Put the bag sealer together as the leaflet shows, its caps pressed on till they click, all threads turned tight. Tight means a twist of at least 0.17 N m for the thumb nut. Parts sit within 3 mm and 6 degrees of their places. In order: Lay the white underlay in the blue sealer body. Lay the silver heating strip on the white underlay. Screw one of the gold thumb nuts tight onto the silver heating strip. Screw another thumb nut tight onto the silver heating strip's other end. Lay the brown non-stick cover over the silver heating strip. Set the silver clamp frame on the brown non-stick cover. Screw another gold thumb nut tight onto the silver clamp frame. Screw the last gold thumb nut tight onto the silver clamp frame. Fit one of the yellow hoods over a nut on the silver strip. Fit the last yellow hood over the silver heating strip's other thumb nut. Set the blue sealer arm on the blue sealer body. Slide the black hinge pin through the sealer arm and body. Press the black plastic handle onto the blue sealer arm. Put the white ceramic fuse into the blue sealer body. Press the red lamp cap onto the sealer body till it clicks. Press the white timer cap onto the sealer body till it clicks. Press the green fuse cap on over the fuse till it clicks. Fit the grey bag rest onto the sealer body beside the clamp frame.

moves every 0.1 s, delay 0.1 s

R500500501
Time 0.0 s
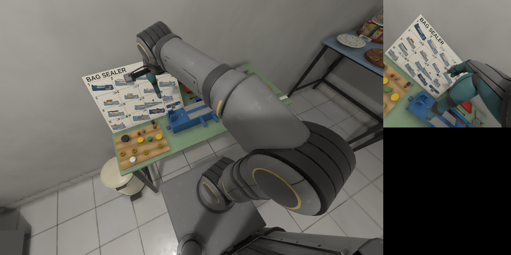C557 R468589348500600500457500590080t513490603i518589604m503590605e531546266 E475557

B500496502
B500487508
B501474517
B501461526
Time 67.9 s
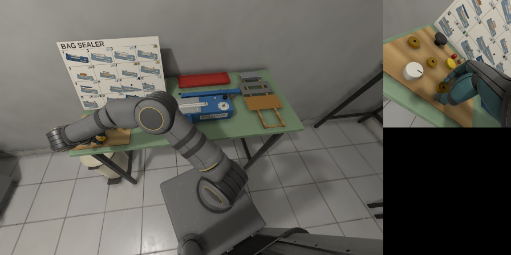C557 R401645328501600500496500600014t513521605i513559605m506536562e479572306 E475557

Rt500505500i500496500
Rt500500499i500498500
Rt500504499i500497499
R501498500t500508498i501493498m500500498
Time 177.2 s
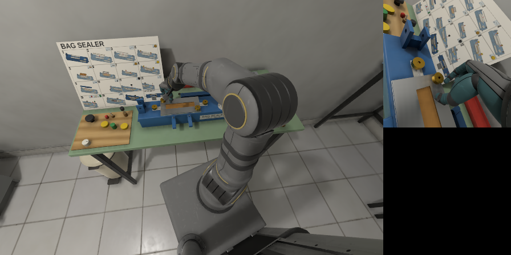C557 R470626372500600500432500573015t513520604i512558605m505536562e526547293 E475557

R483502502500498500500i500501500
R486500490
R487500486500498500500
R484500487500498500500t504501500
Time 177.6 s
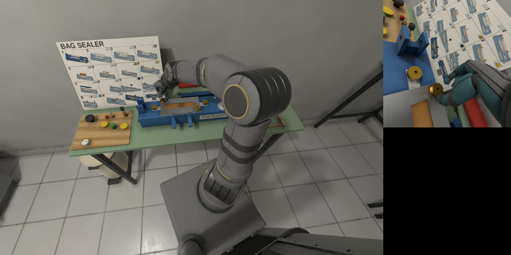C557 R464626371500600500430500572020t507515604i512559605m505536562e525548295 E475557

R484499487500498500500t507504500
R495499485500498501500t508507500
R510498481500498500500t506509500
R520500484500498500500t501503500
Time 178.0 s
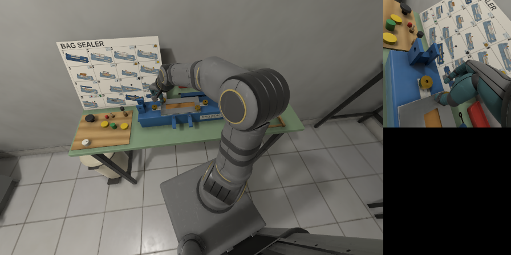C557 R463626366500600500429500570015t514520604i512559605m505536562e524546290 E475557

R518501496t499500500
R513502508500498500500t498499500
R512501514499498500500t498499500
R516501516500498500500i499499500
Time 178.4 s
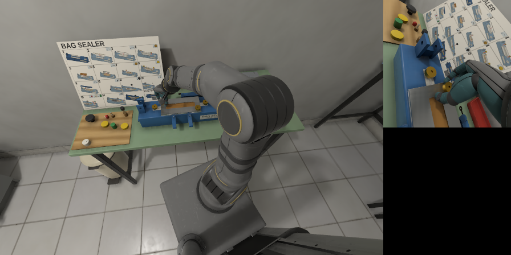C557 R468626366500600500427500568017t513520605i513563605m505536562e524546289 E475557

R519500515i499495500
R512500515500499500500i500491500
R494499519499498500500i500491500
R481500519i500496500
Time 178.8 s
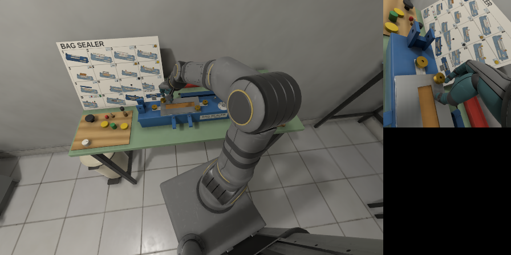C557 R470626372500600500425500566014t513520605i513558606m505536562e528547294 E475557

R479501508500498500500i500500499
R485501494i500501500
R489500487501498500500i500502500
R488500485500498500500t503500500
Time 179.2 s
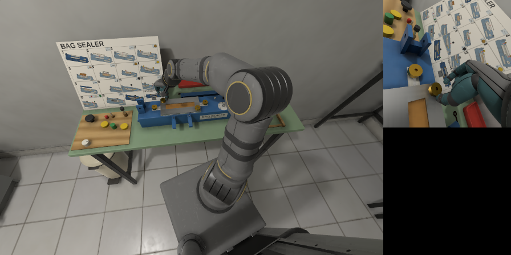C557 R465626372500600500424500565016t508518604i513559606m505536562e527548297 E475557

R484500486500498500500
R490500484500498500500t508505500
R506498480500498500500t508508500
R520499483500498500500t504507499
